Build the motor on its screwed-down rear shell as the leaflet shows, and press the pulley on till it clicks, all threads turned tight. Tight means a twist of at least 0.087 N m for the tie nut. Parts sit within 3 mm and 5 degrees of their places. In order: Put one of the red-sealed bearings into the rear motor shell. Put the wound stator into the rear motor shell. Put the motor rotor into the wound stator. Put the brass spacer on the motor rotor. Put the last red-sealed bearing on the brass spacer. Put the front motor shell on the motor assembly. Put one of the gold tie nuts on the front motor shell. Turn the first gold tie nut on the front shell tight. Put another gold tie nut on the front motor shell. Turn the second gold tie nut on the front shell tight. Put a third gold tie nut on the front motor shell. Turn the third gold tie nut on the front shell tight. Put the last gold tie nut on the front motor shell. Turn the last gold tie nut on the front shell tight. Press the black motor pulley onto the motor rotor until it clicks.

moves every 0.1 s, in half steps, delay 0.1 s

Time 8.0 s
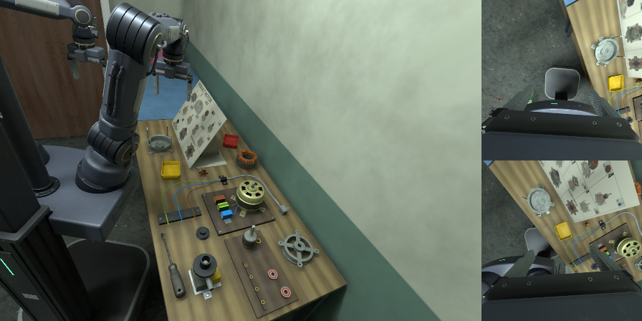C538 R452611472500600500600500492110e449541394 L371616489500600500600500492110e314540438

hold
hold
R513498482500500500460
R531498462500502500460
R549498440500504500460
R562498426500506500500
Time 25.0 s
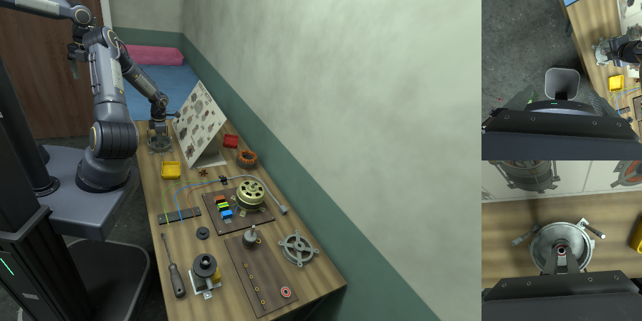C538 R429692507500600500542500409015e396573470 L371616489500600500600500492110e314540438

R500510500
R500516500
R502518499
R502522499
R502528499
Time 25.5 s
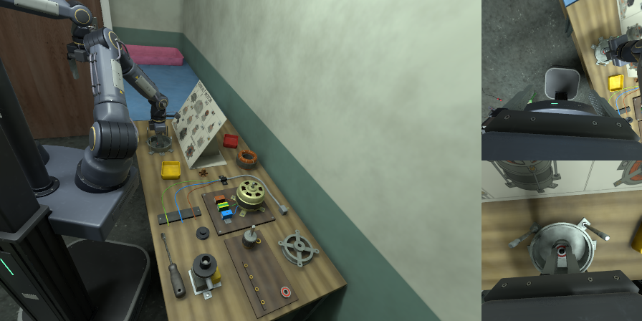C538 R429693507500600500542500409015e396574471 L371616489500600500600500492110e314540438

R502528499
hold
R502528499500500500500
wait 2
R502504499500500500540
R502478499500500500540
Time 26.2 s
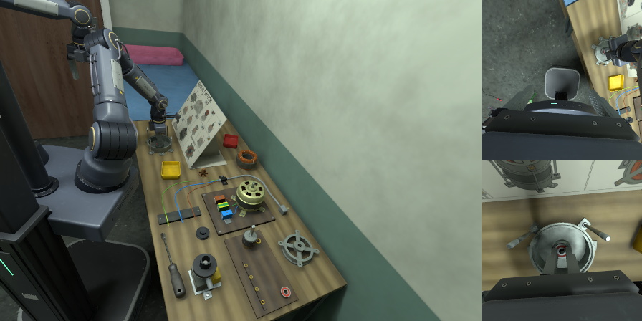C538 R429694507500600500541500409015e396574471 L371616489500600500600500492110e315540438

R502434499500500500540
R502398495500500500540
R506388494500500500540
R514388497500500500540
R527392494500500500540e505456451
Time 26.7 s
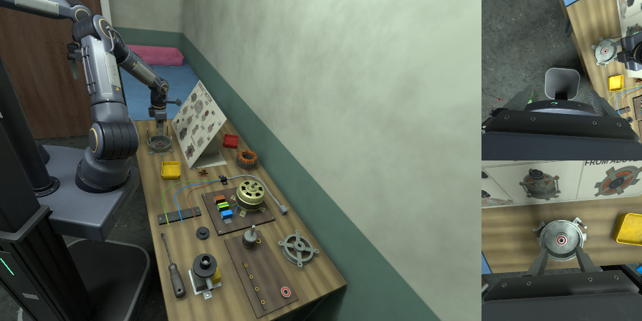C538 R430672507500600500542500409055e395564461 L371616489500600500600500492110e314540438

R537398493500500500540
R551400492499500498540
R561410491499498498528
R573420491
R584430490500496500500
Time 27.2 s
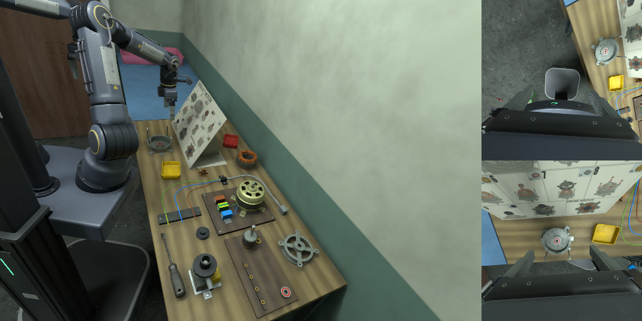C538 R443646506500600501542500409110e401552450 L371616489500600500600500492110e314540438

R592438488e548488500
R595446486500496500500
R598456487500496500500
R602464486500496500500
R603470488500496500500
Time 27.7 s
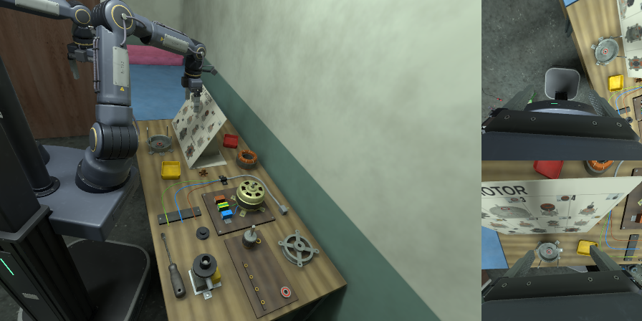C538 R469631503500600501546501411110e416548449 L371616489500600500600500492110e314540438

R605476487499496498500e562516525
R605482487499496498500e561522528
R605488487500496500500e568526528
R606496484500496500500e572530526
R606504484500496500500e576538526
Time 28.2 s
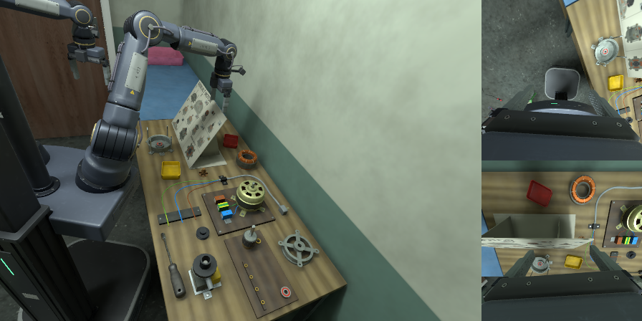C538 R499626500500600500549500413110e434553455 L371616489500600500600500492110e314540438

R605514487502496499500e578546525
R602524486502496499500e579552522
R598542487500496500500e581560521
R589556487500496500500e574564518
R572574490502496499500
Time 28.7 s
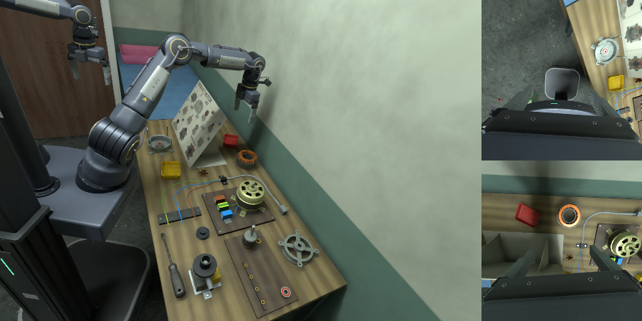C538 R527633497499600499553500415110e456566461 L371616489500600500600500492110e314540438

R555586492502496499500
R543598494501496497500
R528600496
R512592498
R503582498
